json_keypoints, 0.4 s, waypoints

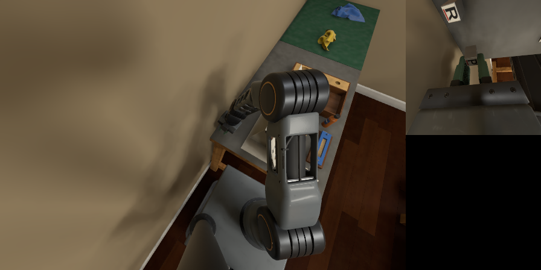R 370 296 66, -11 18 -98, -15 -97 -17, 19. Base. Head 31 65. Camera -8 198 791, 36 22 -90, 52 -86 0
{"arm": {"points": [382.7, 274.2, 183.7, 372.8, 315.4, 69.7, 366.9, 277.1, 63.2]}, "base": [0.0, 0.0, 0.000], "head": [0.545, 1.131]}

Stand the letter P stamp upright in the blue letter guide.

{"arm": {"points": [402.7, 237.3, 283.0, 401.7, 271.4, 166.9, 384.8, 245.4, 163.6]}, "base": [0.1, 0.0, 0.000]}
